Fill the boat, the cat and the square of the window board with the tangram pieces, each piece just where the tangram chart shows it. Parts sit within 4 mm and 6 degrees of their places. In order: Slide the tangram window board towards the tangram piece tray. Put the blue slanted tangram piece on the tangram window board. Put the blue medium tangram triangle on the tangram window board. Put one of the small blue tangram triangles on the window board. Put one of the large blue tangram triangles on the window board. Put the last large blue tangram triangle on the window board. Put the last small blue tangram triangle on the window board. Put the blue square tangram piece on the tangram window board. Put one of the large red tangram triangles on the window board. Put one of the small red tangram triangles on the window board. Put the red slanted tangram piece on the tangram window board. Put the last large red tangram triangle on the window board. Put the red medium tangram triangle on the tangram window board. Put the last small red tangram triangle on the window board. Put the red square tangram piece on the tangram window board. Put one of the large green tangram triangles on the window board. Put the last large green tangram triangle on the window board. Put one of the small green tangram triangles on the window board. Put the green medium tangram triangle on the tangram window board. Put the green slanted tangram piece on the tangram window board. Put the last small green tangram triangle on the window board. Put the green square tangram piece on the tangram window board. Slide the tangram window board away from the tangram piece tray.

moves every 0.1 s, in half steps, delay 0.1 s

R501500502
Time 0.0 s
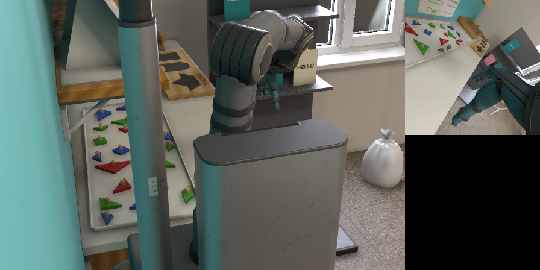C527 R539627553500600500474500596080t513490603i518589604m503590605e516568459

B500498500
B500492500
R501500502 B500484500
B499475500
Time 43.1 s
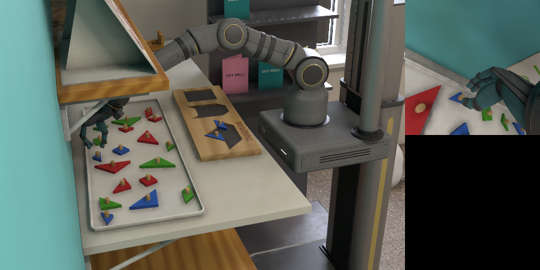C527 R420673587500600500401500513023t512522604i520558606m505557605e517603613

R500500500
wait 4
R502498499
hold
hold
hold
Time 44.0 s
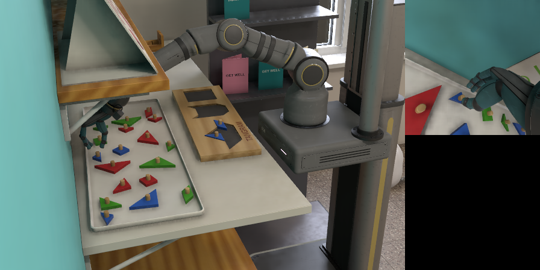C527 R421673586500600500401500513023t512522604i520558606m505557605e517603613

hold
R502514504t500504500i500493499m500495500
R502526504
R503536505t500504500i500494500m500495500
R502534504t500504500i500496500m500495500
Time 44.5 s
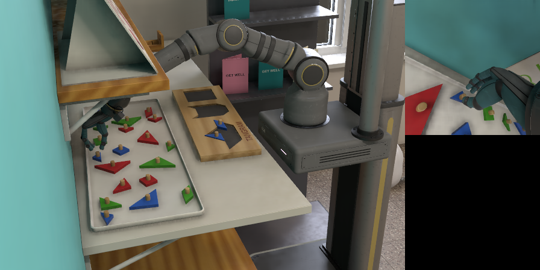C527 R421675587500600500401500512014t513525604i520551605m505553605e517604613

R501524502i500496500m500495500
R501514502t500503500i500495500m500495500
Rt500504500i500495500m500495500
Rt500499500i500495500m500497500
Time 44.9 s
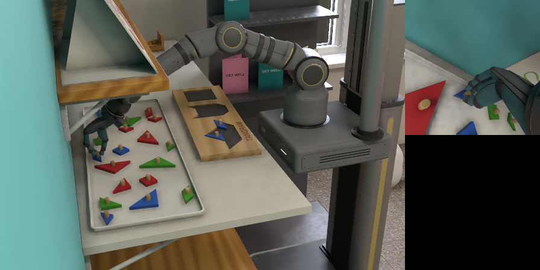C527 R421679587500600500401500513006t513528604i520547606m505547606e517605613

Rt500501499i499499499m500499499
hold
hold
hold
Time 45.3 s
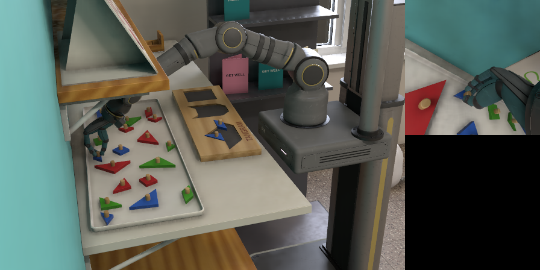C527 R421679587500600500401500513007t512527604i520547605m505547605e517605613

hold
R500486500
R501470502
R511452504500506500500
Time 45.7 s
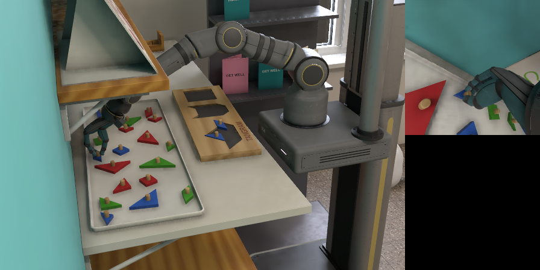C527 R421677587500600500401500513007t513528604i520547605m505547605e517604613

R525444510502514499500
R559446520501532497500e545428496
R594454532499550498500e565410491
R631466545500570500500e585398483
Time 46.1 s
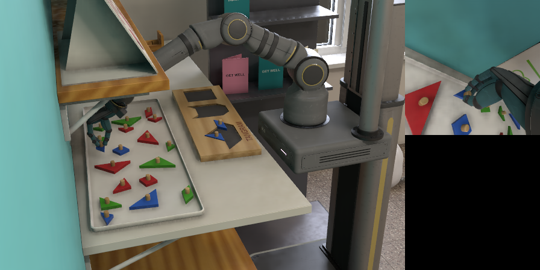C527 R426670588500600500402500521007t513528604i520547605m505547605e520599613

R658478555500584500500
R673488563502594499500
R678494565502598499500
R681498566502600499500
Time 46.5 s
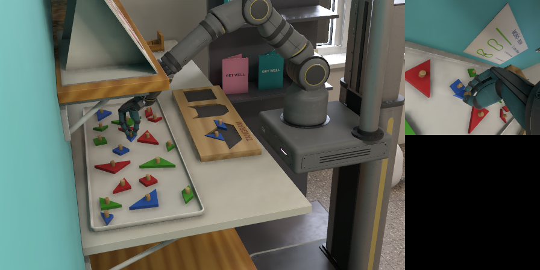C527 R449667596500600499420500559007t513528604i520547605m505547605e533584610

R681498566502600499500
R681500566501600497500
R680504564501598497500
R669508560501592497500
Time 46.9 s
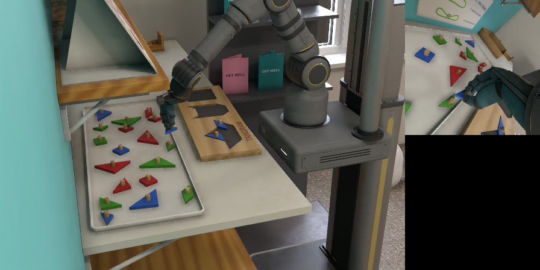C527 R479667607499600499466501594007t513528604i520547605m505547605e549574610

R655512554503584496500
R626514545503570496500
R596514533501554497500
R562512523501536497500
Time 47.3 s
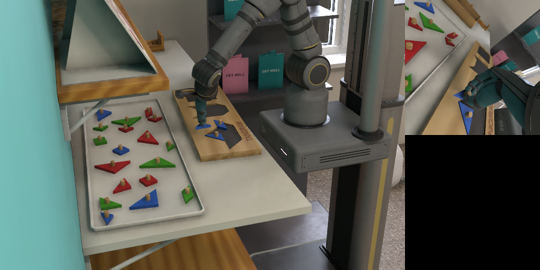C527 R499668614499600500501500600007t513528604i520547605m505547605e555571612

R537510513
R517504507501510497500
hold
hold
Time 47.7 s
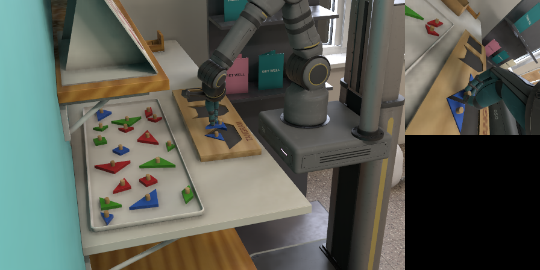C527 R505670616500600500513500599007t513528604i520547605m505547605e557570613

hold
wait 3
R498502501
hold
hold
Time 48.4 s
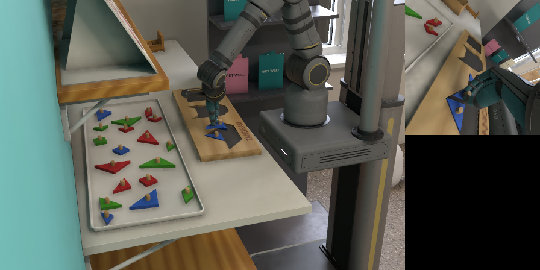C527 R505670616500600500514500599007t513528604i520547605m505547605e557570613

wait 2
R498504501500498500500
R496508500500496500500
R496516500
R498520501
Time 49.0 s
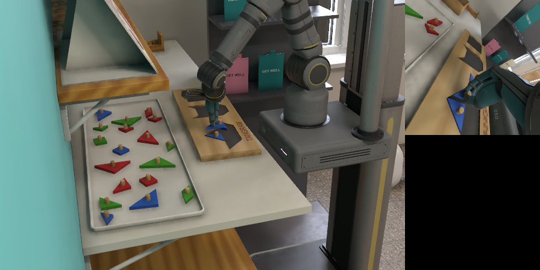C527 R505671616500600500513500599007t513528604i520547605m505547605e556570613

R498522501
R498522501
R498518501
R498514501
